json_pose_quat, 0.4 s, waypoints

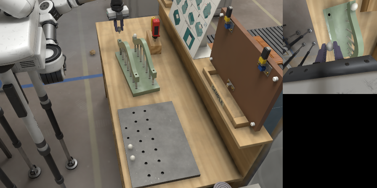R 599 316 272, 1 0 -100, 99 10 1, 21. Camera 448 -966 1079, 15 68 -72, 98 -21 0
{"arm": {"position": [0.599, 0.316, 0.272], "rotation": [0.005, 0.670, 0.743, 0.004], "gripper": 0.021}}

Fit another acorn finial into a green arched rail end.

{"arm": {"position": [0.607, 0.392, 0.212], "rotation": [0.004, 0.676, 0.737, 0.006], "gripper": 0.000}}
